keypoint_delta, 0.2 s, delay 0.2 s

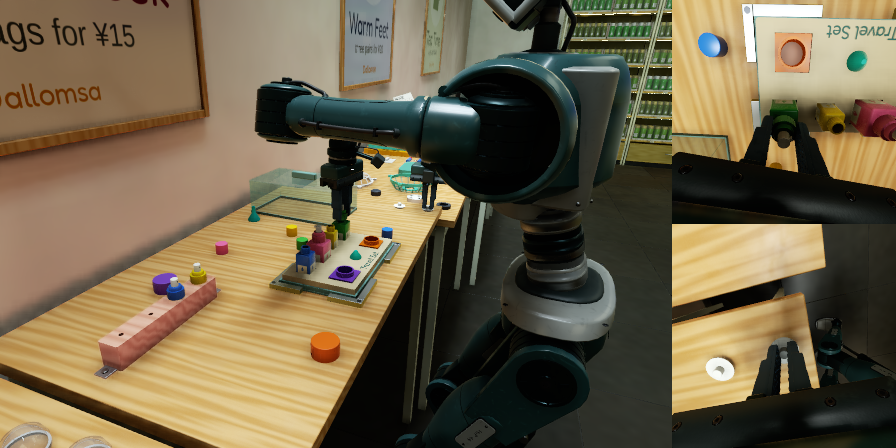R 280 415 1233, 0 100 0, 93 0 -38, 10. L 17 346 964, 0 100 0, -57 0 -82, 27. Base. Camera 1283, 0 36 93, 100 -1 0

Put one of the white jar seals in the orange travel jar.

R500500500504501499496501502 L501502499484501541515500468 B500500500
